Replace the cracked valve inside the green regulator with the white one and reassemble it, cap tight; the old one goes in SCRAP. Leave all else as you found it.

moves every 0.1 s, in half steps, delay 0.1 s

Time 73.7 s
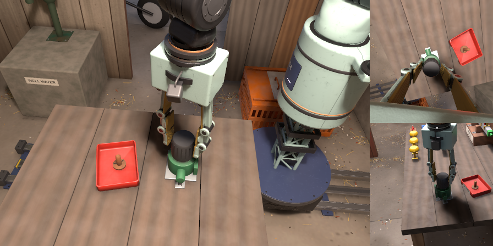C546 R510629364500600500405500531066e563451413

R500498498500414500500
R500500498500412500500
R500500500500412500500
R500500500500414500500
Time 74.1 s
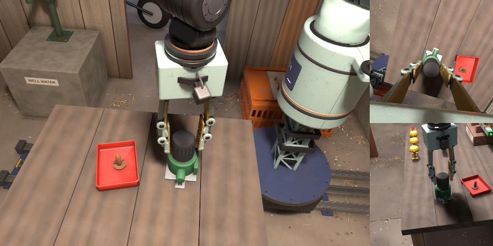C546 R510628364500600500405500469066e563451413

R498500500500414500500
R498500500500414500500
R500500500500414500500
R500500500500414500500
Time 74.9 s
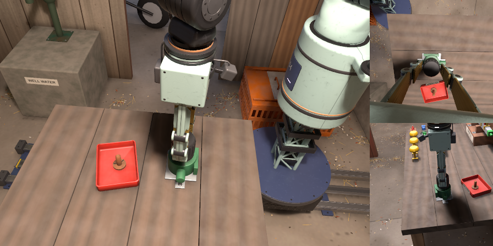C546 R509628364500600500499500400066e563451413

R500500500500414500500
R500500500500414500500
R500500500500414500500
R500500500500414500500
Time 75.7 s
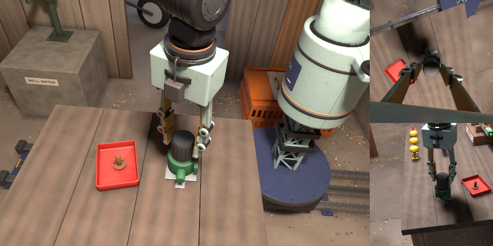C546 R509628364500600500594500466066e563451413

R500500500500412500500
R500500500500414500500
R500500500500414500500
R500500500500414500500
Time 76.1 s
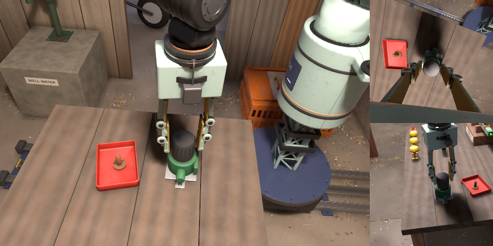C546 R509628364500600500596500528066e563451413

R500500500500420500500
R500500500500448500500
hold
R500500500500498500500
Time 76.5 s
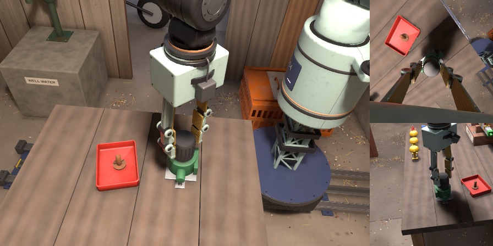C546 R509628364500600500578500562066e563451413

R500500500500500500477
hold
hold
hold
hold
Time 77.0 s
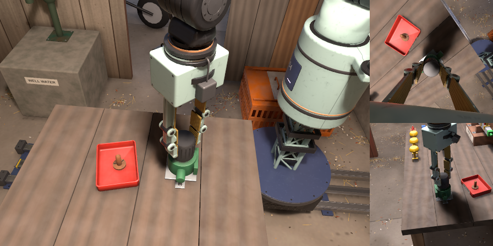C546 R509628364500600500578499562055e563451412

hold
R500500500500506502500
R500500500500536502500
R500500500500566500500
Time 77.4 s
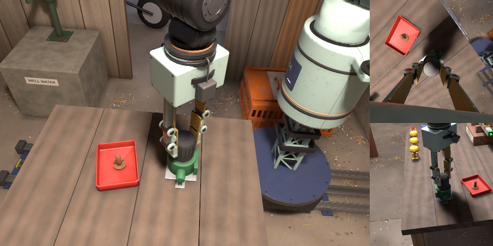C546 R509628364500600501584500555054e563451412

R500500500498584500500
R500500500498586500500
R500500500500586500500
R500502500500586502500
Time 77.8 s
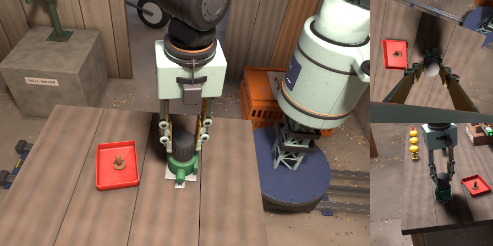C546 R509628364500600500600500497054e563451412

R500502500500588502500
R500502500500588500500
R500502500500586500500
R500502500500586502500
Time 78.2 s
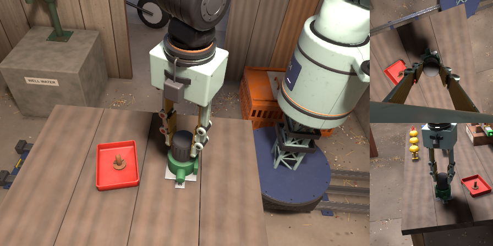C546 R509628364500600500579500439054e563451413

R500502500500586500500
R500502500500588500500
R500502500500588500500
R500502500500586500500
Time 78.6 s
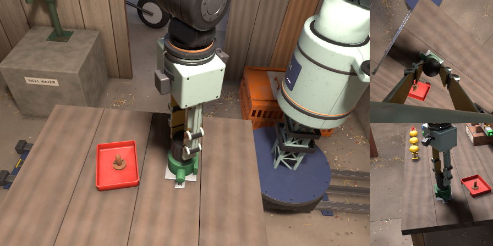C546 R509629364500600500529500404054e563451413

R500502500500586500500
R500502500500586500500
R500502500500586500500
R500502498500586500500
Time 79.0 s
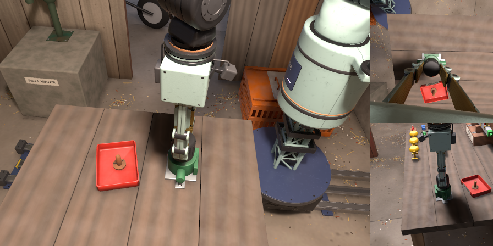C546 R509629364500600500468500405054e563451413

R500502498500588500500
R500502500500588500500
R500502500500586500500
R500502500500586500500
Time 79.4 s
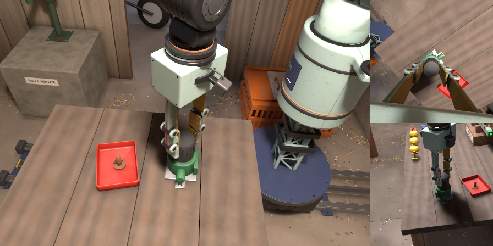C546 R509629364500600500419500442054e563451413

R500502498500586500500
R500502498500588500500
R500502498500588500500
R500502500500586498500
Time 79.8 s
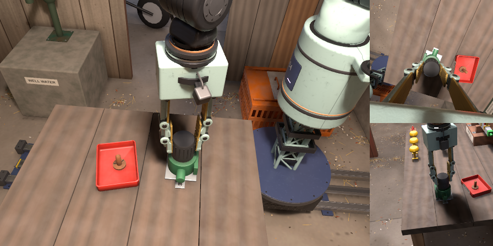C546 R509629364500600500400500500054e563451412

R500502500500586498500
R500502500500586500500
R500502498500572500500
R500502498500538498500
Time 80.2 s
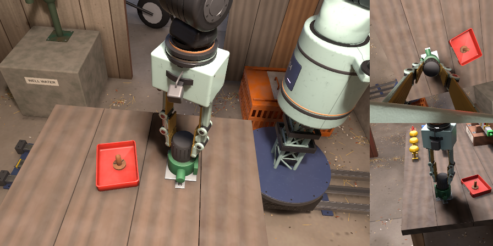C546 R509629364500600500417500556054e563451412

hold
R498500500500500500500
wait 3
R500500498500500500512
hold
hold
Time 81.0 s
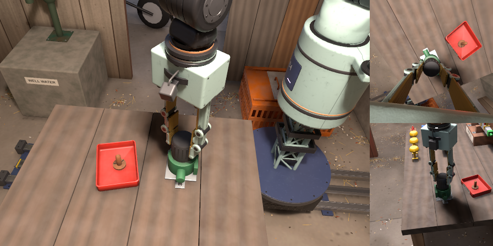C546 R509629364500600500420500560054e563451412

hold
hold
hold
R500500500500484500500
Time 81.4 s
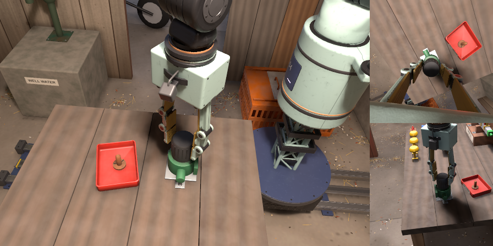C546 R509629363500600500420500560066e563451412

R500500500500452500500
R500500500500424500500
R500500502500414500500
R500500502500412500500
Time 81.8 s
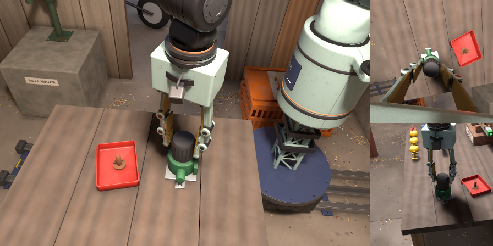C546 R509629363500600500404500526067e563451412

R500500500500412498500
R500500500500414498500
R500500500500414500500
R500500500500414500500
